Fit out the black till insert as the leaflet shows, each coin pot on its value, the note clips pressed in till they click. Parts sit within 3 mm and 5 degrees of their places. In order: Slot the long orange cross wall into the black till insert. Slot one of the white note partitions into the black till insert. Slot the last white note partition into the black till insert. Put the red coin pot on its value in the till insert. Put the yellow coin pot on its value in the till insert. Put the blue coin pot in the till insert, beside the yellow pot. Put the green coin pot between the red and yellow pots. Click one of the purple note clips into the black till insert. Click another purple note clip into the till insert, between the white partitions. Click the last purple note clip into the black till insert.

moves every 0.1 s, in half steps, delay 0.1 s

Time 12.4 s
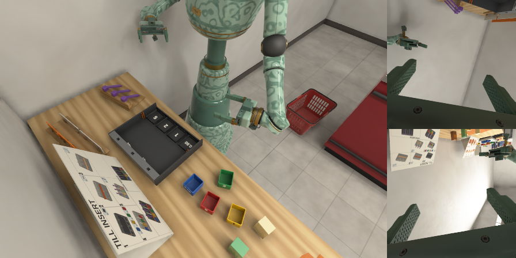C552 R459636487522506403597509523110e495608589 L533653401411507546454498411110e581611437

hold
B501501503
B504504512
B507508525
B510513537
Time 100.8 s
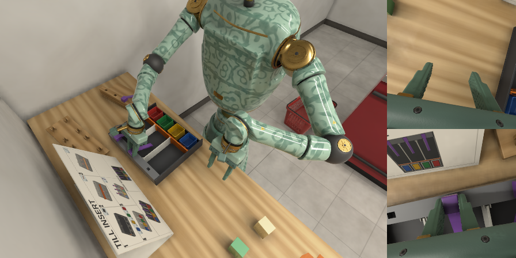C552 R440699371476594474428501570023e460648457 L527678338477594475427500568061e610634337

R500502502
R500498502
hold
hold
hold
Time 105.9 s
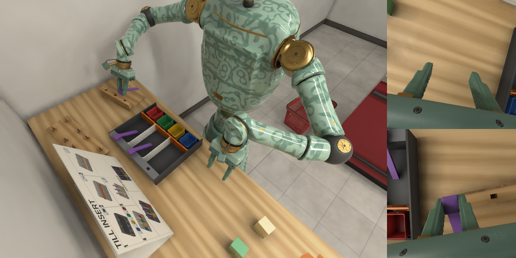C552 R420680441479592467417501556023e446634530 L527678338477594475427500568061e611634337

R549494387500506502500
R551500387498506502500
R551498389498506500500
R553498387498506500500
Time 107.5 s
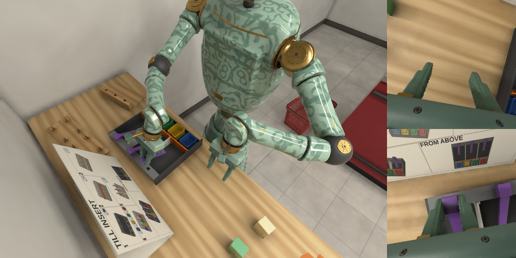C552 R459687353473592472428500569023e469640441 L527678338477594475427500568061e610634337

R500538502
R498516502
R498504502
hold
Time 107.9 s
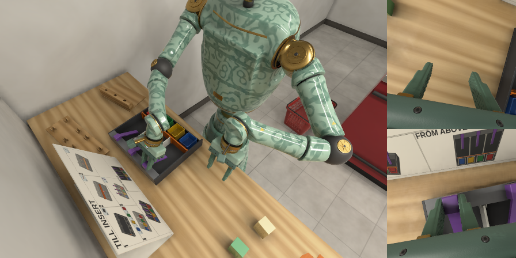C552 R459693352473592471428501569023e472642440 L527678338477594475427500568061e611634337

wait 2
R502508502
R504516504500500498500
R502518504
R500516502
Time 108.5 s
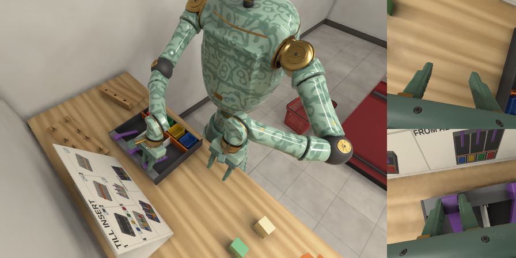C552 R459696352474592471428501569023e472643441 L527678338477594475427500568061e611634337

R500514502
R500514500
R500516500
R498516500
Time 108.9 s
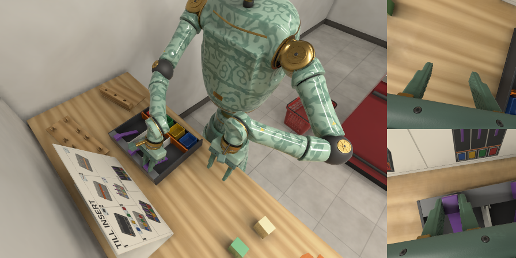C552 R459699352474592471428501569023e473644441 L527678338477594475427500568061e611634337

R498522500
R498526498
R498528498
hold
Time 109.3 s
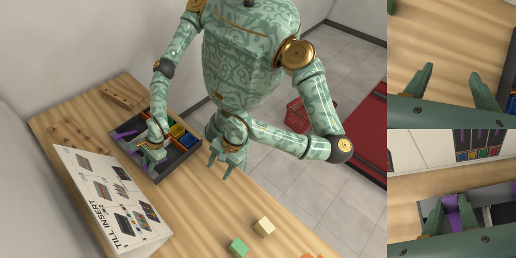C552 R459699352473592471428501569023e474644440 L527678338477594475427500568061e610634337

hold
R498516500
R498508502
R500502502
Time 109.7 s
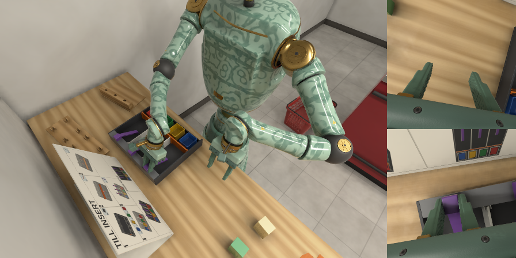C552 R459699352474592471428501569023e473644441 L527678338477594475427500568061e611634337

R500498502
hold
hold
R500496502502500500513
hold
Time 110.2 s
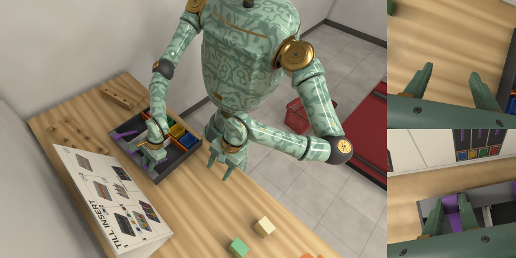C552 R459699352474592471428501569023e473644441 L527678338477594475427500568061e611634337

hold
hold
R502496500
R502482500
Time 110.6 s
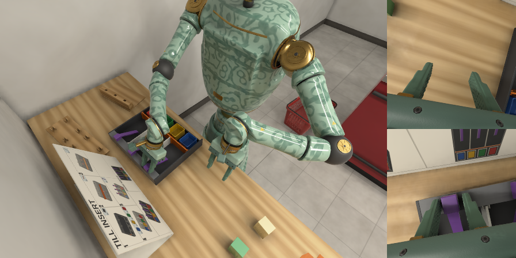C552 R459699353474592472428501569036e473644440 L527678338477594475427500568061e611634337

R500462502e484488502
R498436512e470484511
R497418526
R492424560
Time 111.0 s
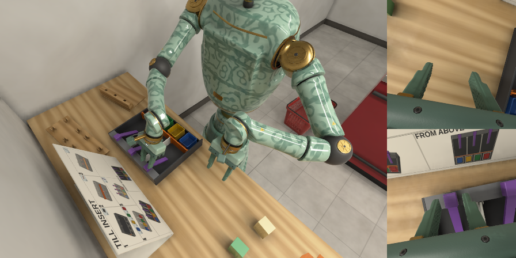C552 R459686355474592472428501569036e468641443 L527678338477594475427500568061e611634337

R489440594500502500540
R485458612500502500540
R483466619500500498524
R485470618502500498500e443502594
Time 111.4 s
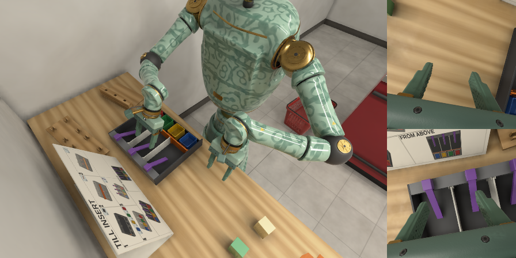C552 R456675378474592470428502569080e455646461 L527678338477594475427500568061e611634337

R485470616
R487472608
R489474596
R492482572
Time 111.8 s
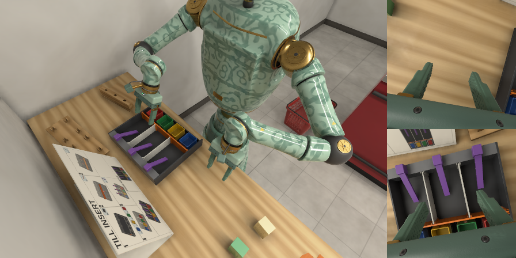C552 R454669401474592471428501569080e445643481 L527678338477594475427500568061e611634337

R493490548
R497496524
hold
hold
